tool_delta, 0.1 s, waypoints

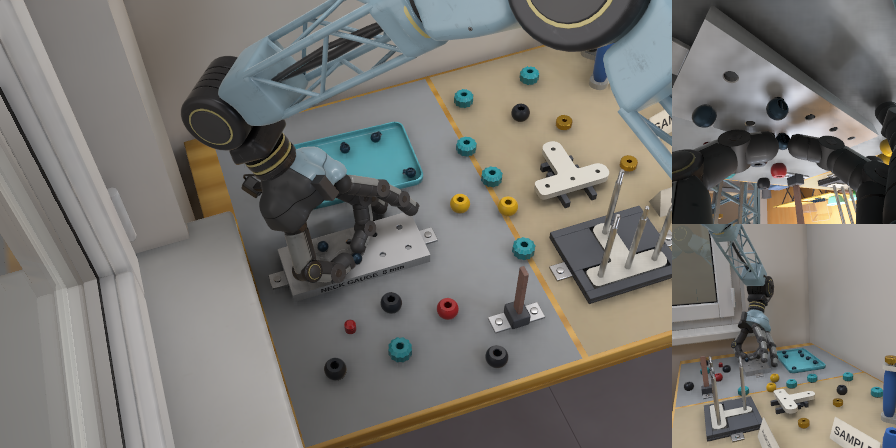R -44 910 664, 49 85 -20, 54 -12 83, 7, tips 0 -17 158, 30 94 177, 0 14 161, -30 95 176. Base. Camera 1715, -6 78 62, 100 8 0

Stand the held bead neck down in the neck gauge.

R500500500499501500496i500500500m500499500r500500500 B500500500
